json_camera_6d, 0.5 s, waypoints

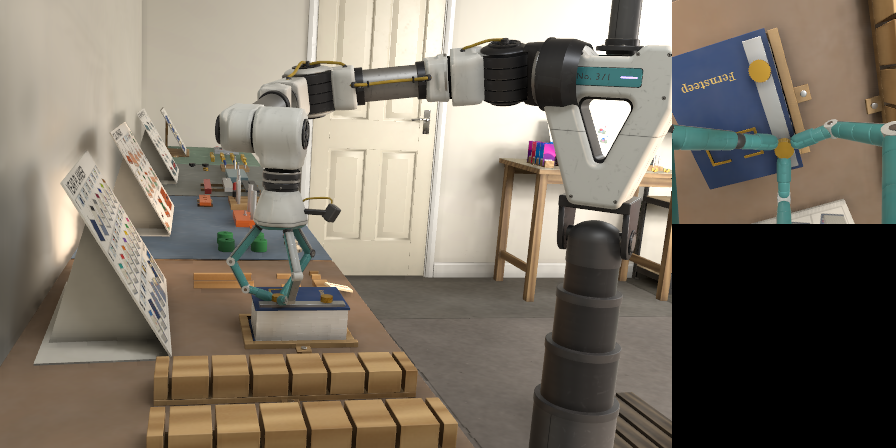R -95 144 1160, -5 98 19, -57 13 -81, 16, tips 0 -14 167, 13 7 167, -12 7 167. Base. Camera 1222, 6 -98 -19
{"arm": {"position": [-0.095, 0.144, 1.160], "rotation": [0.821, 0.149, -0.552, -0.570, 0.134, -0.811], "gripper": 0.016, "thumb": [0.000, -0.014, 0.167], "index": [0.013, 0.007, 0.167], "middle": [-0.012, 0.007, 0.167]}, "base": [0.000, 0.000, 0.000]}

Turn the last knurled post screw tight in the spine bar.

{"arm": {"position": [-0.095, 0.144, 1.160], "rotation": [0.246, 0.200, -0.949, -0.968, -0.003, -0.251], "gripper": 0.001, "thumb": [0.000, -0.008, 0.164], "index": [0.007, 0.004, 0.164], "middle": [-0.007, 0.004, 0.164]}, "base": [0.000, 0.000, 0.000]}
